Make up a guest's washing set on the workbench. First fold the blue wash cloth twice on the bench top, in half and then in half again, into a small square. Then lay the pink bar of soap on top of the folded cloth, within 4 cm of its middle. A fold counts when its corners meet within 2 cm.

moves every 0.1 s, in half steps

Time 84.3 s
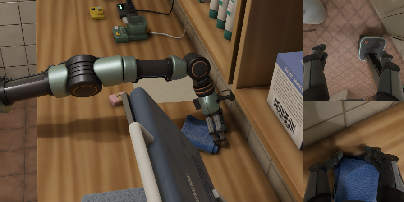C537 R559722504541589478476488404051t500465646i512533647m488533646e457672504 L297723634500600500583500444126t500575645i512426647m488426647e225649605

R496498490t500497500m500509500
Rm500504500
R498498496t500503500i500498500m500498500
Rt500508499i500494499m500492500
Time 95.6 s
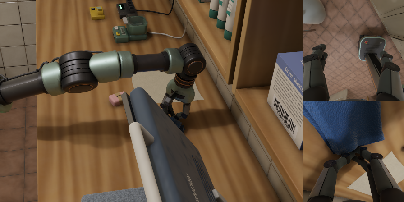C537 R522722523485598511417482552000t500495646i512506648m488501647e453664497 L298723634500600500583500444126t500575645i512426647m488426647e225649605

R494468490498502484500
R492462484498500484500
R490460478498500484500
R490468478498500486500
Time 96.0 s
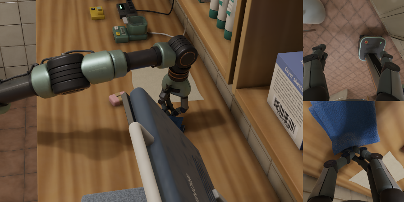C537 R521715520497599509416492553000t500495646i512506648m488501647e449659486 L297723634500600500583500444126t500575645i512426647m488426647e225649605

R492476484498500490500
R496486492
hold
hold
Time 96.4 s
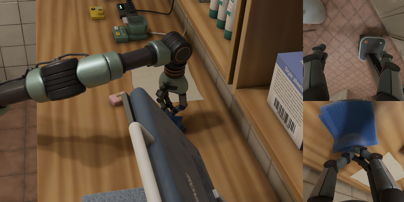C537 R521712518501600509415496553000t500495646i512505648m488501647e447659481 L297723634500600500583500444126t500575645i512426647m488426647e225649605

hold
hold
R498486488500508498500
R498476478498516496500
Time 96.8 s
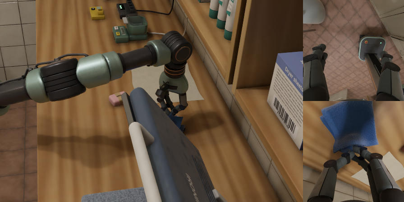C537 R521711518502600508417497555000t500495646i512505648m488501647e447659480 L297723634500600500583500444126t500575645i512426647m488426647e225649605

R496470472498520494500
R498472474500520494500
R498476480500514496500
R498484486500508498500
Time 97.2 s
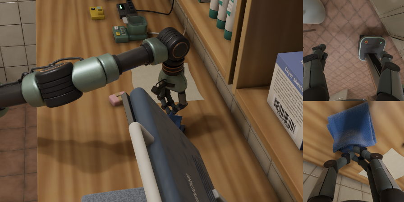C537 R521706512506600507424500566000t500495646i512505648m488501647e445659476 L297723633500600500583500444126t500575645i512426647m488426647e225649605

hold
R498496498500502500500
hold
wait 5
R498498498
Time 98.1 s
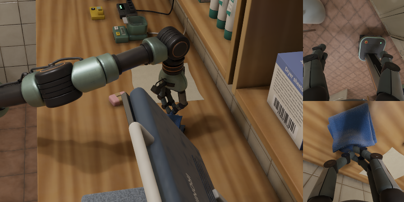C537 R521705512507600507426500567000t500495646i512505648m488501647e445659475 L297723634500600500583500444126t500575645i512426647m488426647e225649605

R498504502500502500500
R500518508500506504500
R502530516500508508500
R504534518500506508500
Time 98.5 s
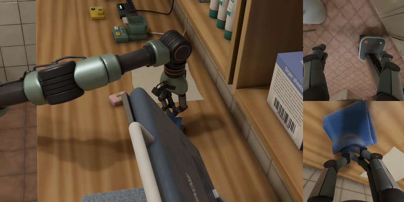C537 R522710514503600507429498570000t500495646i512505648m488501647e446659478 L297723634500600500583500444126t500575645i512426647m488426647e225649605

R504532516500504506500
R504528514498502506500
R504526514498500506500
R502524512498500506500
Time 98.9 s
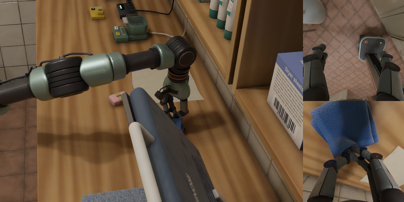C537 R523716517498600506430495571000t500495646i512505648m488501647e449660484 L297723634500600500583500444126t500575645i512426647m488426647e225649605

R500522510498500504500
R500516508498500502500
R500512506498500502500
R500506502
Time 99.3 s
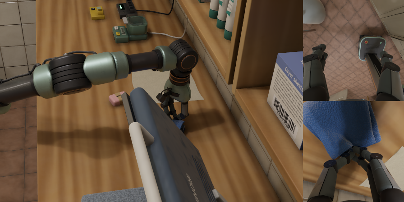C537 R523720519496600504430495571000t500495646i512505648m488501647e451660489 L297723634500600500583500444126t500575645i512426647m488426647e225649605

hold
hold
R492478490502494496500
R486460484502492494500
